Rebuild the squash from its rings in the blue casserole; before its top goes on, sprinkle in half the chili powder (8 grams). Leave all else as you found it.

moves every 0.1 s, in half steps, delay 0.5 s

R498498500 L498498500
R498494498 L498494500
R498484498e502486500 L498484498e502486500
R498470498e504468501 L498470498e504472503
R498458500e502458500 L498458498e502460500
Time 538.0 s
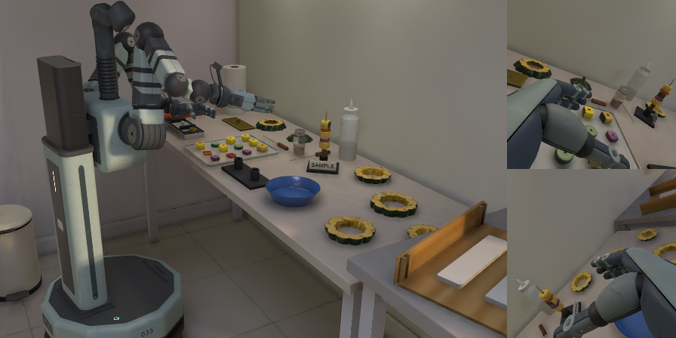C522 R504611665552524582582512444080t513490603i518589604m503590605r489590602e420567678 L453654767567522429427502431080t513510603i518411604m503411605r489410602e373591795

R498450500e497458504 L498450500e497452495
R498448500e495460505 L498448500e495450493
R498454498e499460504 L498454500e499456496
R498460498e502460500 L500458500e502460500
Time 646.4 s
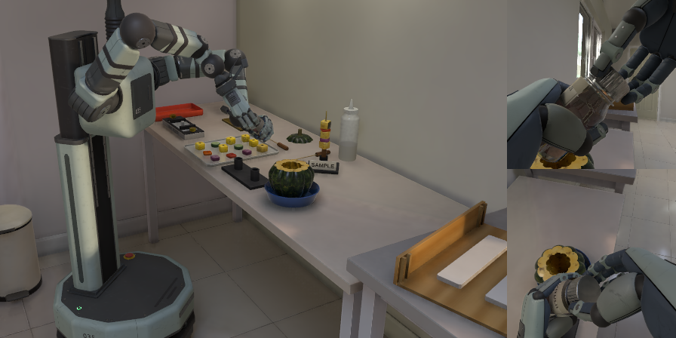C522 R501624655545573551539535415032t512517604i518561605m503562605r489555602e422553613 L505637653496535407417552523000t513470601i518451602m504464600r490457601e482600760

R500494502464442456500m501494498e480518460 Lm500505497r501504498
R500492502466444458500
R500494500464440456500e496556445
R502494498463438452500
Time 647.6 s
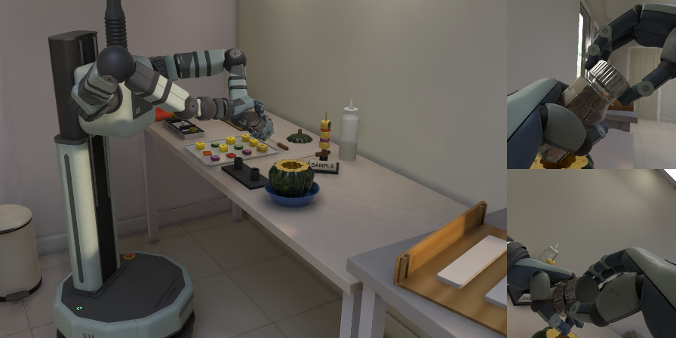C522 R500623655545573551556432548033t515514605i518560605m503560604r489553601e417571587 L505636653496535406417552523000t513470601i517451602m504465600r490460599e482600761

R498496502454422444500 Li500512496r500502499
R496496501452424444500
R496498501452424444500t497523493i499486497
R498498502452422444500
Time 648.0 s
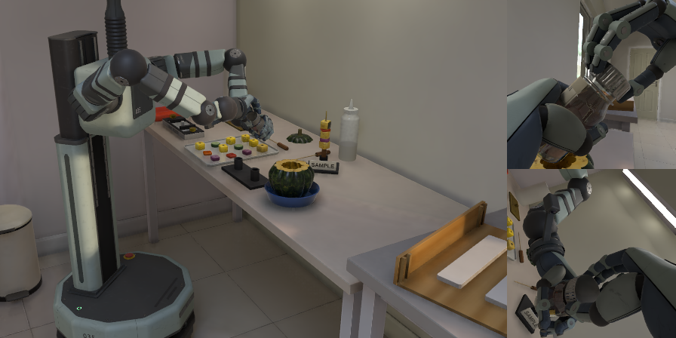C522 R500623655546573551489448585033t515515605i518561605m503561605r489553601e426572594 L505636653496535406417552523000t513471601i517451602m504465599r490458600e482599761

R498498502457428449500 L496502499500500498500
R498496502464442458500
R496494499474462472500
R492492497488482488500
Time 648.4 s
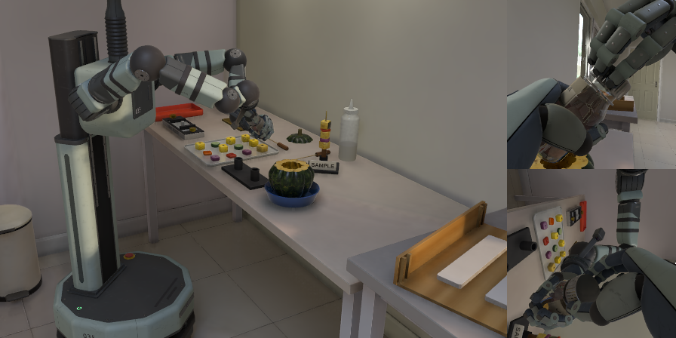C522 R499623655546573551429495571033t514517605i518562606m503563605r489553601e434570606 L505636653496535406417552523000t513471601i517451602m504465599r490459600e482600761

R491490495
R491488493t501522494m501491497
R493490495
hold
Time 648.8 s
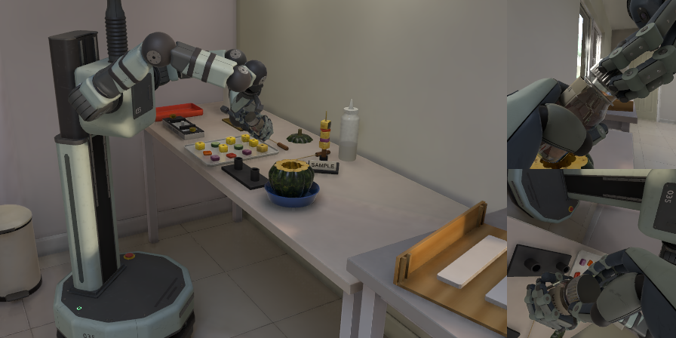C522 R500624655546572552411536530033t512517604i519562606m503563605r489554601e437564618 L505637653496535406418552523000t513471601i517452602m504465599r490459600e482600760

Lt501473488i500510497m500506495
hold
hold
hold
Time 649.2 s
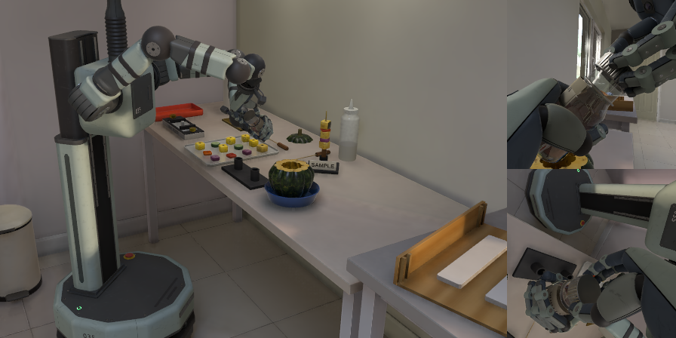C522 R498622653546573551411541521033t511517604i519562606m503563605r489554601e436562621 L505637653496535406418552523000t512471601i517452602m504465599r490459600e482600760

R496500501t503522494i498486497m501491498r501498500
hold
R496500501
hold
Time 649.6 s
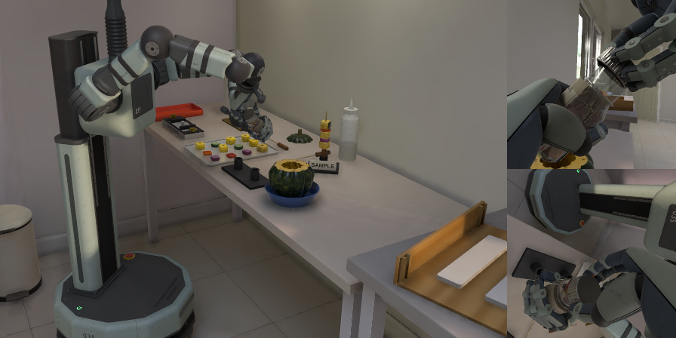C522 R498621653546573551411541521033t511517604i519562606m503563605r489554601e436562620 L505637653496535406418552523000t512471601i517452602m504466598r490459600e482600760

Rr500501500
hold
R496498499
R491490495t501522494r500498500
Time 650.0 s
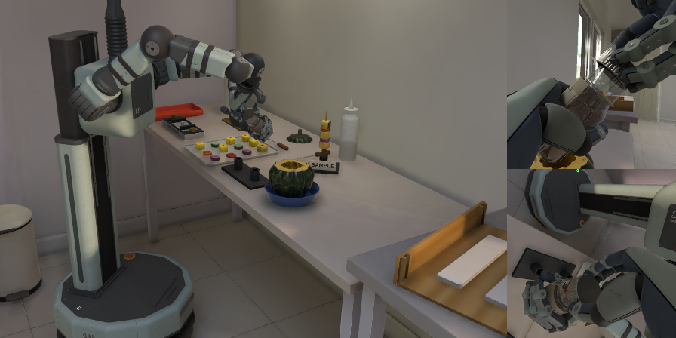C522 R498621653546573551411541521033t513517605i518562606m504563605r490554602e435561621 L505637653496535406418552523000t512471601i517452602m504466598r490459600e482600760

R488482488
R490482488505504497500
R496486489509508495500r500501500 L500498500
R507492493515512494500 L510502502501498496500
R518498499521518493500 L526506502503496492500m500506497r500500501
R522504501526522492500r500499500 L552514504506492487500
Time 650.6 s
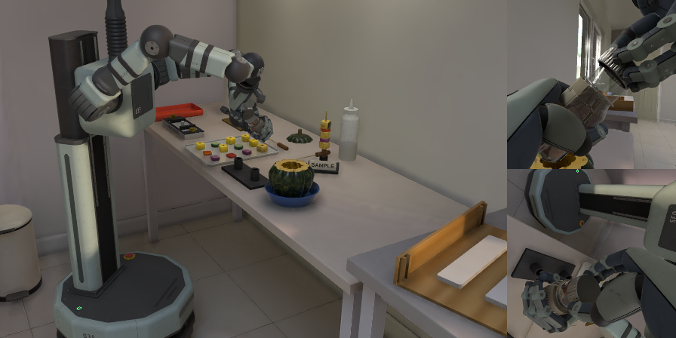C522 R498621653546573551411541521033t513517605i518563606m504563605r490554602e435561620 L505637653496535406418552523000t512471601i517452602m504466598r490459600e482600760

R524504502526524490500 L574518507507488483500
R524502502526522490500e495510477 L588522509507486479500m500506496r500499500
R522502501524522491500e498514475 L596524509510486475500
R516502502517516495500e500512484 L594524506510486475500
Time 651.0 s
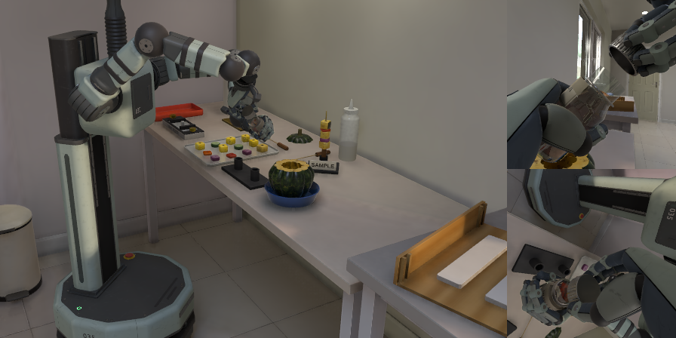C522 R498617651552566554415542531033t513517605i518563606m504563605r489554602e432560616 L507637653498535407419554522000t512471601i517452602m504466598r490459600e482601760

R508500501511510496500 L586520507510486477500r500503498
R502498502507506497500 L564514508514490478500
R498498502 L537508508520494477500
L517502507524496477500
